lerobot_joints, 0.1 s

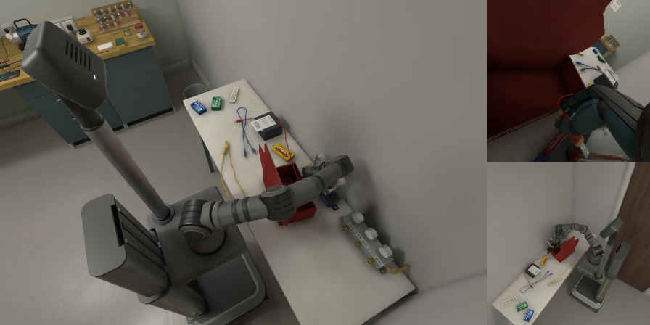R joints 32 66 49 63 -15 76 -101, 537 21 101, -1 -10 -99, -28 95 -10, 17, tips 16 26 104, 20 56 107, 5 55 106. Torso joints 576. Base. Camera 84 -366 1042, 22 54 -82, 89 -45 -6
{"j1.pos": 31.5, "j2.pos": 66.0, "j3.pos": 49.3, "j4.pos": 62.7, "j5.pos": -15.0, "j6.pos": 75.7, "j7.pos": -101.2, "grip.pos": 21, "thumb_x.pos": 16.3, "thumb_y.pos": 26.2, "thumb_z.pos": 104.2, "index_x.pos": 20.4, "index_y.pos": 55.9, "index_z.pos": 106.6, "middle_x.pos": 5.0, "middle_y.pos": 54.8, "middle_z.pos": 105.7, "t1.pos": 575.8, "forward.pos": 0.0, "left.pos": 0.0, "turn_left.pos": 0.0}

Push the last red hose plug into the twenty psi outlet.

{"j1.pos": 31.5, "j2.pos": 66.0, "j3.pos": 49.3, "j4.pos": 62.8, "j5.pos": -15.0, "j6.pos": 75.7, "j7.pos": -101.2, "grip.pos": 32, "thumb_x.pos": 13.7, "thumb_y.pos": 21.1, "thumb_z.pos": 104.2, "index_x.pos": 20.4, "index_y.pos": 58.9, "index_z.pos": 105.6, "middle_x.pos": 5.0, "middle_y.pos": 58.8, "middle_z.pos": 105.7, "t1.pos": 575.8, "forward.pos": 0.1, "left.pos": 0.0, "turn_left.pos": 0.0}
